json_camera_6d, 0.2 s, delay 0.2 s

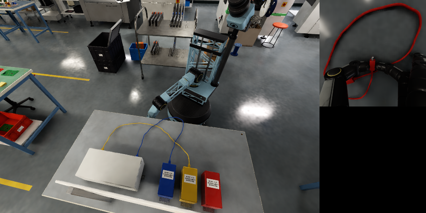R -168 448 1831, 2 62 78, 65 -61 46, 10, tips 0 -19 157, 30 113 167, 0 14 160, -30 113 167. Base. Camera 1712, -2 -63 -78
{"arm": {"position": [-0.168, 0.448, 1.831], "rotation": [-0.763, -0.495, 0.416, 0.646, -0.605, 0.465], "gripper": 0.010, "thumb": [0.000, -0.019, 0.157], "index": [0.030, 0.113, 0.167], "middle": [0.000, 0.014, 0.160], "ring": [-0.030, 0.113, 0.167]}, "base": [0.000, 0.000, 0.000]}

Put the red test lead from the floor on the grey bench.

{"arm": {"position": [-0.170, 0.437, 1.814], "rotation": [-0.763, -0.495, 0.416, 0.647, -0.592, 0.481], "gripper": 0.000, "thumb": [0.000, -0.016, 0.156], "index": [0.030, 0.106, 0.171], "middle": [0.000, 0.008, 0.157], "ring": [-0.030, 0.106, 0.171]}, "base": [0.000, 0.000, 0.000]}
